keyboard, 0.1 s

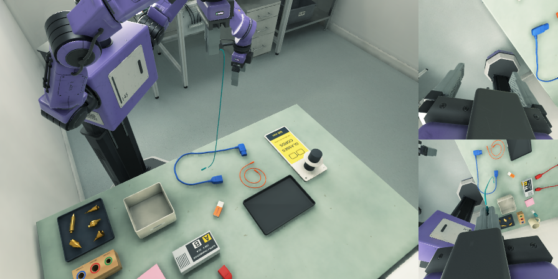R 7 355 579, 0 100 0, 30 0 -95, 5. L 125 672 884, 0 100 0, -38 0 -93, 94. Base. Camera 921, 0 78 62, 100 0 0

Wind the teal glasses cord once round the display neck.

R> x5 B 25 1 3.6
